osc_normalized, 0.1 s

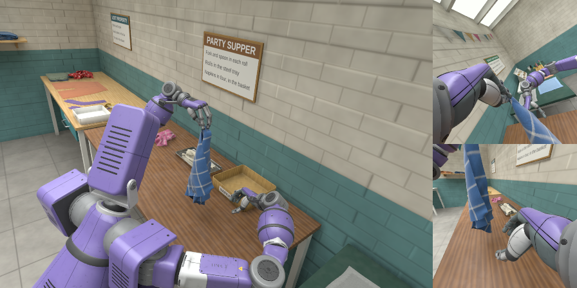R 536 -174 198, -25 55 -80, 75 63 20, 48, tips 15 16 124, 21 78 125, 4 78 125, -12 78 121. L 544 12 497, 0 -57 -82, 0 82 -57, 0, tips 11 -43 123, 22 -45 124, 3 -51 127, -13 -46 122. Base. Camera -230 -598 937, 72 51 -46, 60 -79 7

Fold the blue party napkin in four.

[0.015, 0.021, 0.027, 0.004, 0.072, -0.002, 0.08, 0.000, -0.008, 0.000, 0.000, 0.018, 0.000, 0.000, 0.030, 0.000, 0.000, 0.000, 0.000, 0.000, 0.000, 0.000, 0.000, 0.000, 0.000, 1.00, 0.000, 0.000, 0.000, 0.000, 0.000, 0.000, 0.000, 0.000, 0.000, 0.000, 0.000, 0.000, 0.000, 0.000, 0.000]
